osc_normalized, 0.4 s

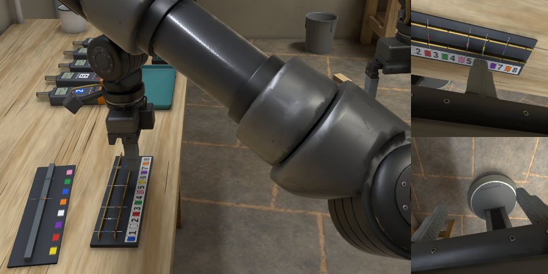R 456 44 1004, 0 0 -100, 0 -100 0, 110. L 482 513 907, -1 -4 -100, 99 -15 -1, 0. Camera -256 475 1397, 85 -11 -51, -12 -99 0

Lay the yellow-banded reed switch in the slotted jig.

[0.000, 0.000, 0.000, 0.000, 0.000, 0.000, -1.00, 0.026, -0.021, -0.056, 0.002, -0.003, -0.016, 1.00]
